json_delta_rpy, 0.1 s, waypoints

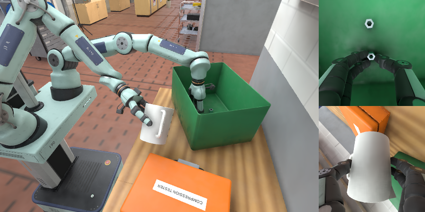R 638 -101 171, 79 -52 -31, 21 72 -66, 98, tips 0 -63 177, 15 57 178, -15 59 178. L 817 156 28, 8 -1 -100, 34 -94 3, 11, tips 0 17 176, 15 -18 178, -15 -15 177. Camera 739 -551 627, -14 76 -63, 99 17 -1

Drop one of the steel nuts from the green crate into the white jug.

{"right": {"position": {"x": 0.2, "y": -0.4, "z": 0.7}, "grip": 0.55, "thumb": {"thumb_x": 0.0, "thumb_y": 15.1, "thumb_z": 0.0}, "index": {"index_x": 0.0, "index_y": -11.2, "index_z": -0.1}, "middle": {"middle_x": 0.0, "middle_y": -12.2, "middle_z": -0.1}}, "left": {"position": {"x": 1.0, "y": 0.2, "z": 50.9}, "rotation": {"roll": -0.1, "pitch": -0.3, "yaw": 0.0}, "grip": 0.00, "thumb": {"thumb_x": 0.0, "thumb_y": -4.4, "thumb_z": -1.3}, "index": {"index_x": 0.0, "index_y": 7.0, "index_z": -2.0}, "middle": {"middle_x": 0.0, "middle_y": 1.8, "middle_z": -0.9}}}
